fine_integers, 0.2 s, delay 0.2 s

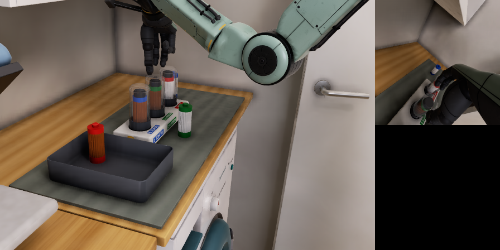R 706 -34 199, 0 0 -100, 47 -88 0, 69, tips 19 12 148, 31 100 150, 8 100 150, -14 48 79. Camera -35 692 474, 59 -70 -41, -75 -66 4
70578,-3402,19895,30425,7667,56,6881,1896,1198,14829,3119,9997,14958,801,9981,14991,-1354,4846,7920

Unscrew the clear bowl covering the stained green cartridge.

70562,-3535,18743,30759,6214,57,6732,1896,1298,14829,3119,9897,14958,845,10001,14996,-1359,4878,7920
